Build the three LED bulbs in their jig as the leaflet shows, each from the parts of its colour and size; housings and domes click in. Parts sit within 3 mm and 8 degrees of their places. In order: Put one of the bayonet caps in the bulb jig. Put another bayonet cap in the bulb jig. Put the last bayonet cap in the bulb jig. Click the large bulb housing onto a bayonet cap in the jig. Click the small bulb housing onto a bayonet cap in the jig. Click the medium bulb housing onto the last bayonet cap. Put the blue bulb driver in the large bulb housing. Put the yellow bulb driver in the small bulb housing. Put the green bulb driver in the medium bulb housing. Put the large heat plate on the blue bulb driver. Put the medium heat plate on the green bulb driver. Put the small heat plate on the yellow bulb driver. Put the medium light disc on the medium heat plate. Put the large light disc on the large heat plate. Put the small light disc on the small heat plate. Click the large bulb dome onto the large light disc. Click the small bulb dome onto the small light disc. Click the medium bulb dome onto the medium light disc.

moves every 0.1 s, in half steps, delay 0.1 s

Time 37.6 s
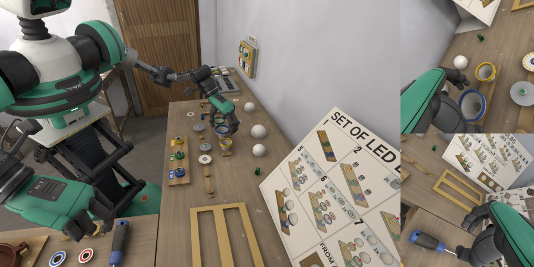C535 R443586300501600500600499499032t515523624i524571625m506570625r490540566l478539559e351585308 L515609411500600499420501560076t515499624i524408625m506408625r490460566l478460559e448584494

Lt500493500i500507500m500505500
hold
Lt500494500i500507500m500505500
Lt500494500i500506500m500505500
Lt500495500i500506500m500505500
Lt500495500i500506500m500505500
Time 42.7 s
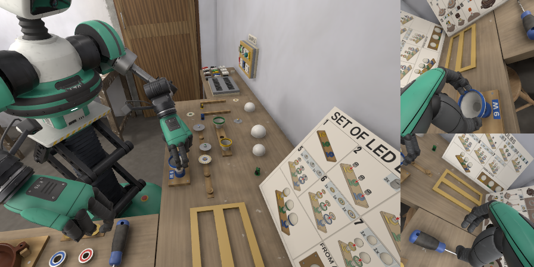C535 R443586300501600500600499499032t515523624i524571625m506570625r490540566l478539559e351585308 L475603362503600500451501587050t517486624i523422625m506421625r490457556l478458551e453589462

L500500500
hold
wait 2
L501502502
L501508502
L500514500
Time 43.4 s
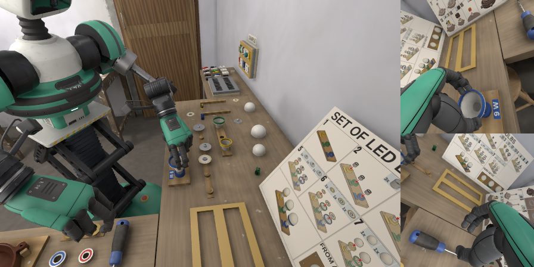C535 R443586300501600500600499499032t515523624i524571625m506570625r490540566l478539559e351585308 L475603362503600500451501587050t516486624i523422625m506421625r490457556l478458551e453589462

L498516501
L500518500
L501520502
L501520502
L501522502t502455485i498523495
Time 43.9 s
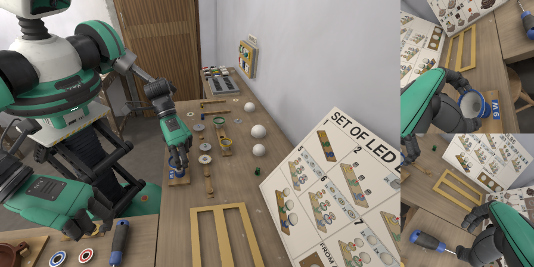C535 R443585300501600500600499499032t515523624i524571625m506570625r490540566l478539559e351585308 L475604362503600499451502587050t516486624i523422625m506421625r490457556l478458551e453589462

hold
L501522502t504455485
hold
hold
L500504500t503463490i498519496m499518495
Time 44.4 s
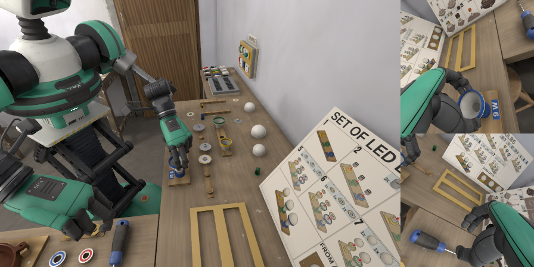C535 R443585301501600500600499499032t515523624i524571625m506570625r490540566l478539559e351586308 L475604362503600499451502587050t515486624i524422625m506421625r490457556l478458551e453589462

L500508500t501485498i499507499m500507499
L500508500t500501500i500499500m501500500
L500502503t500501500m501499500
Lt500501500i500498500m500498500
L500498500t500501500i500498500m500498500
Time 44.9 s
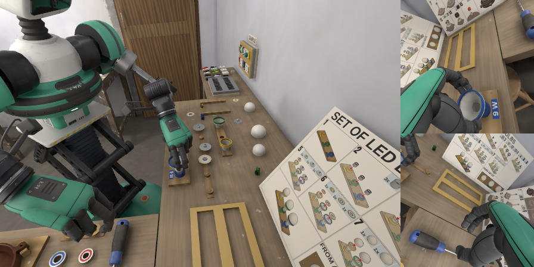C535 R443586300501600500600499499032t515523624i524571625m506570625r490540566l478539559e351586308 L475604362503600500451501587055t515490624i524421625m507419625r490457556l478458551e453589462

Lt500504500i500495500m500495500r500501501l500500501
Lt501509500i500490500m500490500r500502504l501502503
Lt500506500i500493500m500492500l501503504
Lt500502500m500497500r500501506l500501504
L500498500m500502500l500501502
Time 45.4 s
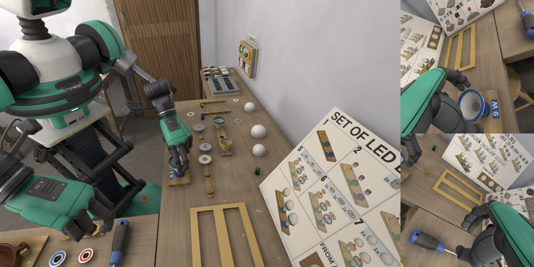C535 R443586300501600500600499499032t515523624i524571625m506570625r490540566l478539559e351585308 L475604362503600500451501587071t515497624i524411625m507410625r490459559l479460554e453589462

L500488500t500498500l500500502
L501476502r500500502
L508462507r500500502l501500502
L521454517r500500502
L544460534501500502500r500500502l500500502
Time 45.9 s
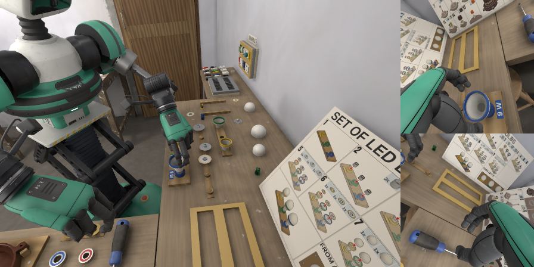C535 R443586300501600500600499499032t515523624i524571625m506570625r490540566l478539559e351585308 L475599363503600500451501587068t515495624i524411625m507412625r490459564l478460557e454588461

L567472550
L578486558r500501501l500500501
L581494558498500501500
L581504558
L580510560
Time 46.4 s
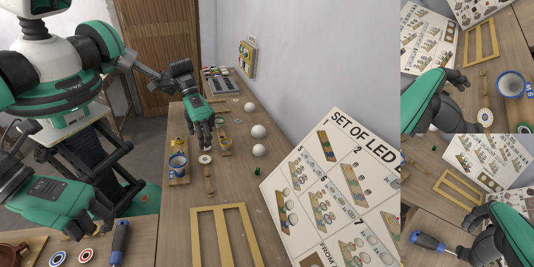C535 R443586300501600500600499499032t515523624i524571625m506570625r490540566l478539559e351585308 L494593376501600500451501587068t515495624i524411625m507412625r490460566l478461559e458583468

L578518558
L574526556498498501500
L563532548
L548532536
L531528524500500500500
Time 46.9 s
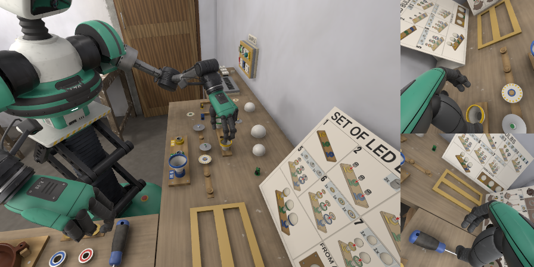C535 R443586300501600500600499499032t515523624i524571625m506570625r490540566l478539559e351585308 L513599390500600499451501587068t515495624i524411625m507412625r490460566l478461559e458581477

L517524515
L508514507
hold
hold
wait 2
L498510501t500497500i500503500m500503500
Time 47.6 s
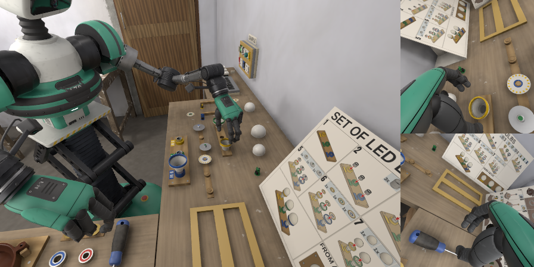C535 R443586300501600500600499499032t515523624i524571625m506570625r490540566l478539559e351585308 L516603392500600499451501587068t515495624i524411625m507412625r490460566l478461559e457582478

L498520501t500495500i499502500m500502500
L501530502t501485499i499507500m500507499r500499498l501500498
L500532500t500496500i500502500m500502500r500499500l501500500
L500526500t500503500m500499500r500500501l500500501
L500516500i500498500m500497501
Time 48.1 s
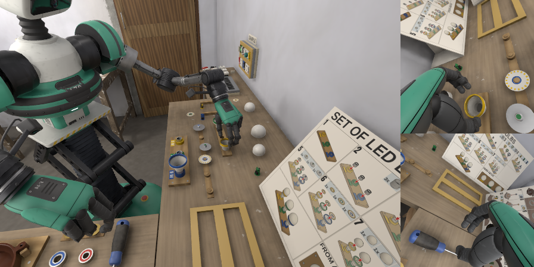C535 R443586300501600500600499499032t515523624i524571625m506570625r490540566l478539559e351585308 L516608393500600499451501587054t515486624i523416625m507417625r490460565l479461558e456583479

L500506500
Li500499500
hold
hold
Lt500494500i500505500m500505500
hold
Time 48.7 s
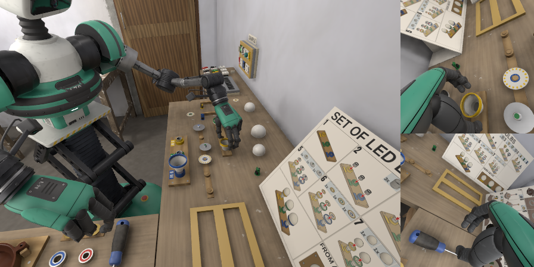C535 R443586300501600500600499499032t515523624i524571625m506570625r490540566l478539559e351585308 L516611392500600499451501587062t515491624i524415625m507414626r490460566l478461560e455584479

Li500505500m500505500
Lt500496500i500505500m500505500
Lt500496500i500505500m500505500
Lt500496500i500505500m500506500
Lt500496500i500505500m500506500
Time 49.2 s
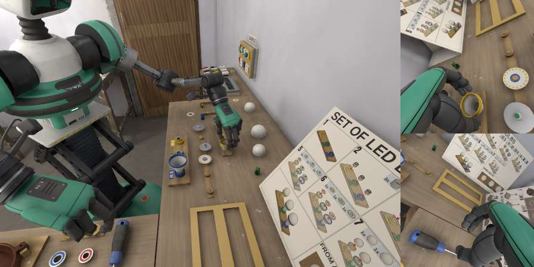C535 R443586300501600500600499499032t515523624i524571625m506570625r490540566l478539559e351585308 L516611393500600499451501587045t515484624i524423625m507423626r490460566l478461560e455584479

Lt500496500i500505500m500506500
Lt500501500i500505500m500501500
Lt500499500i500501500m500502499
Lt501482497i499507498m499509497r500500498l501500499
Lt503466490i498514496m499516494r500500497l501500497
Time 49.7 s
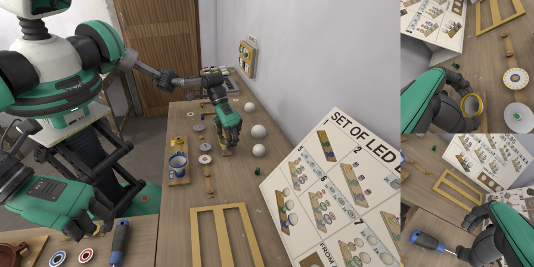C535 R443586300501600500600499499032t515523624i524571625m506570625r490540566l478539559e351585308 L516611392500600499451501587041t515483624i524428626m507427625r490460566l478461560e455584479

Lt504456483i498520494m499521492
Lt504458484i498520494r500500497l501500497
L500494500t503461486r500500497
L500482500t502469490i498516496m500518494r500500497l500500498
L494466502500506500500t502470491m500517494r500500497l500500498
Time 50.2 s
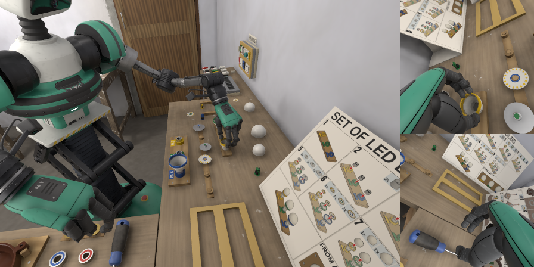C535 R443586300501600500600499499032t515523624i524571625m506570625r490540566l478539559e351585308 L516610393500600499451501587036t516479624i524429625m506428625r490460562l479461556e455584479

L484450505500514500500i498515496r500500497l500500498
L460446511498518501500l500499498
L428454518498520501500t502467490i498516496m500518494r500499497l500499498
L404468527500522500500t502463487i497518495m500520493l500499498
L395480528500522500500t503460484i497520494m500522492
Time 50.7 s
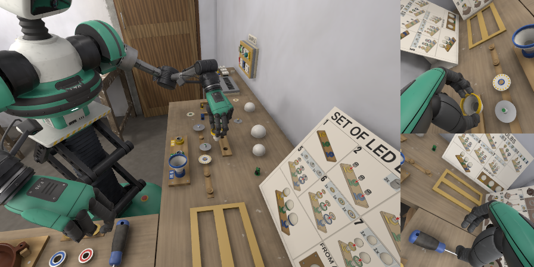C535 R443586300500600500600500499032t515523624i524571625m506570625r490540566l478539559e351585308 L505599396500600498463502593036t516480624i524429625m506428625r490460558l479460552e455582483

L393490528500522503500t504458483i497521494m500523491r499499499l500499499
L393498528500522503500
L401504526501520502500r499498499
L416508522501520502500
L438512518500520503500
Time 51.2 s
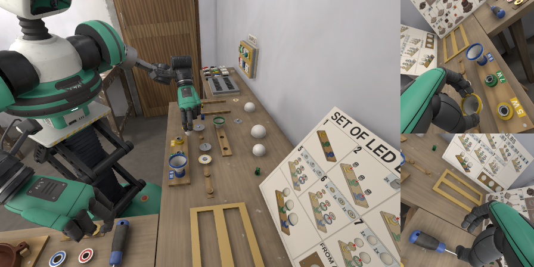C535 R443586300501600500600499499032t515523624i524571625m506570625r490540566l478539559e351585308 L479598403501600498481502598036t515480624i524429625m507428625r490458556l478458551e447582498

L459512512500516503500
L477510506500510503500t504461485i497520494m498521492
L488504501t503468490i498516496m498517494r500499499
Lt503470490i498515496
L500500500
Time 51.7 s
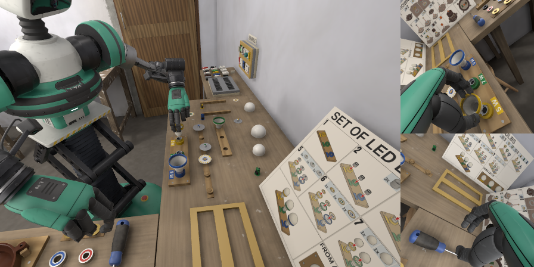C535 R443586300501600500600499499032t515523624i524571625m506570625r490540566l478539559e351585308 L471600405499600498491502600036t515480624i524429625m506428625r490457556l478458551e443581504

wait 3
L500500500
hold
hold
L500502500500500497500
L499506498
L497510500500500497500
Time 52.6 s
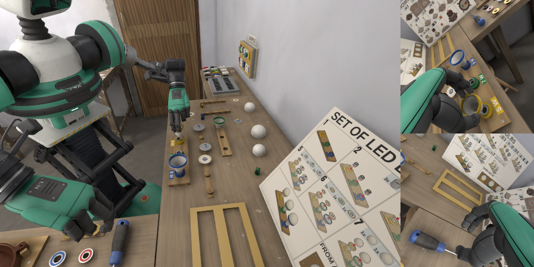C535 R443586300501600500600499499032t515523624i524571625m506570625r490540566l478539559e351585308 L471600405500600498491502600036t516480624i524429625m505428625r490457555l478458551e443581504

L497512500
L498512501
L500512500
L500512500
L500512500
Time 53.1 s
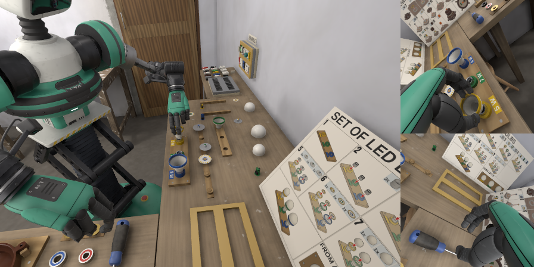C535 R443586300501600500600499499032t515523624i524571625m506570625r490540566l478539559e351585308 L471603405501600498491502600036t516480624i524429625m505428625r490457555l478458551e442582504

L500510500
L500510500
L500508500
L500500500t502467489i497517495
Lt502463487i497519494m500519493
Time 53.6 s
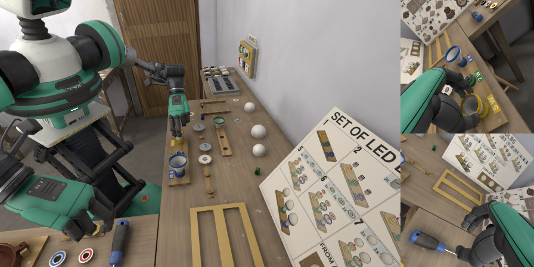C535 R443586300501600500600499499032t515523624i524571625m506570625r490540566l478539559e351585308 L471606405501600498491502600036t516480624i524429625m505428625r490457555l478458551e441582505

L500500500
hold
hold
hold
Lt503464488i497518495
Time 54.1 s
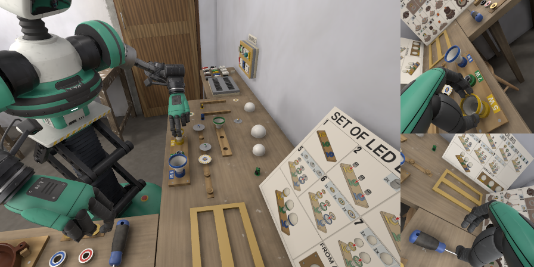C535 R443586300501600500600499499032t515523624i524571625m506570625r490540566l478539559e351585308 L471605405501600498491502600036t515480624i524430625m505428625r490457555l478458551e442582505

L500504500t502470491i498515496m501516495
L500510500
L500514500t503467489i498516495m500517494
L500516500t503463487i497518495m499519493
L500516500t504459485i497520494m499521492
L501518502t505458484i497521494m500522492
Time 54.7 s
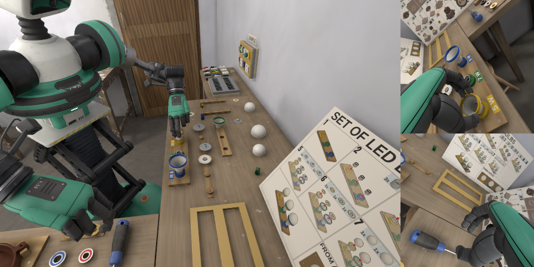C535 R443585300501600500600499499032t515523624i524571625m506570625r490540566l478539559e351585308 L471606405501600498491502600036t514480624i524430625m506428625r490457555l478458551e441582505

L501518502
L501518502i498521494m499522492
hold
hold
hold
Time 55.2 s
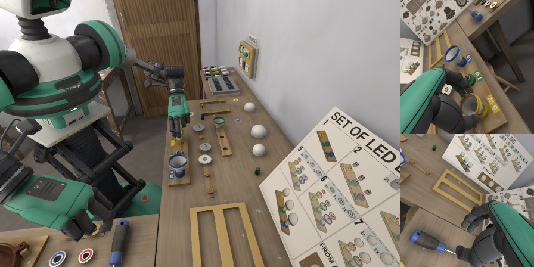C535 R443586300501600500600499499032t515523624i524571625m506570625r490540566l478539559e351585308 L471606405502600498491502600036t514480624i524430625m506428625r490457555l478458551e441582505

L502504499t503469491i498514496m500516495
L500506500t501491498i499504499m500505499
L500506500t500501500i500499500m500499500
L500502500t500501500i500499500
L500500500t500501500i500498500m500498500
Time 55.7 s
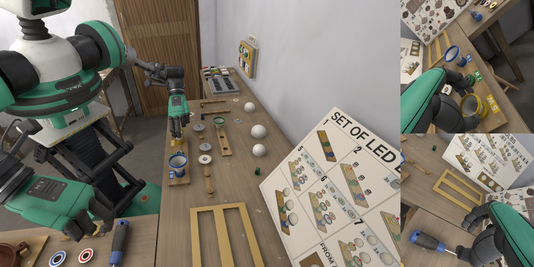C535 R443586300501600500600499499032t515523624i524571625m506570625r490540566l478539559e351586308 L471606405501600498491502600038t514482624i525429625m506427625r490457555l478458551e441582505

Lt500501500i500498500m500498500
Lt500505500i500493500m500494500r500501502l500501502
Lt501507500i499491500m500492500r500502504l500501504
L500498500t501504500i499493500m500495500r500503505l500501503
Lr500501506l501501505
